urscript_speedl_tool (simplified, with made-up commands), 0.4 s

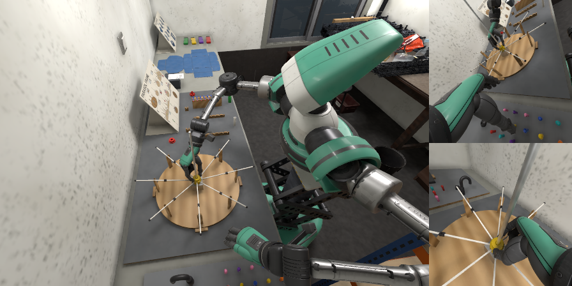R -95 732 492, 26 91 -33, -79 1 -62, 12, tips 14 28 124, 17 66 125, 7 44 63, -10 41 57, -22 41 52. L 91 650 181, 0 100 -1, 68 0 -73, 96, tips 15 12 123, 21 -106 124, 4 -106 125, -12 -107 122, -28 -104 102. Base. Camera 826, -1 73 69, 100 2 0

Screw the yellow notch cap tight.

right: speedl(in_tool([0.003, -0.004, 0.002, -0.66, 0.00, 1.46]), a=5)
right: rq_move(255)
right: set_thumb([0.003, 0.001, 0.001])
right: set_index([0.000, 0.000, 0.000])
right: set_middle([0.000, 0.000, 0.000])
right: set_ring([0.001, 0.003, -0.003])
right: set_little([0.000, 0.000, 0.000])
left: speedl(in_tool([0.000, 0.000, 0.000, 0.00, 0.00, 0.00]), a=5)
left: rq_move(0)
left: set_thumb([0.000, 0.000, 0.000])
left: set_index([0.000, 0.000, 0.000])
left: set_middle([0.000, 0.000, 0.000])
left: set_ring([0.000, 0.000, 0.000])
left: set_little([0.000, 0.000, 0.000])
set_base([0.000, 0.000, 0.000])
